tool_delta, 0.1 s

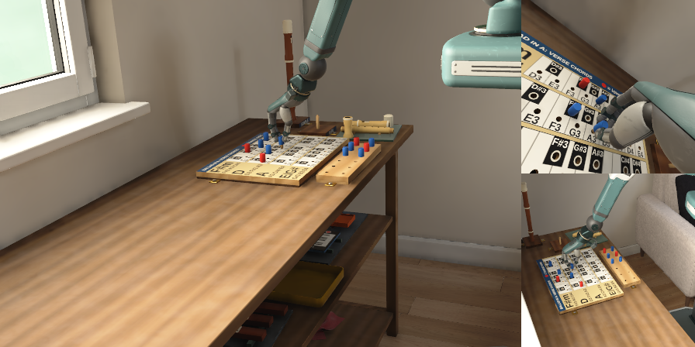R 27 483 1807, 0 100 0, -72 0 69, 7, tips 15 35 124, 24 57 126, 6 56 125. Base. Camera 1318, -2 31 95, 100 7 0

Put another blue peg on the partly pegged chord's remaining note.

R500500506500500500493t502513496i498491497m500494497 B500500500
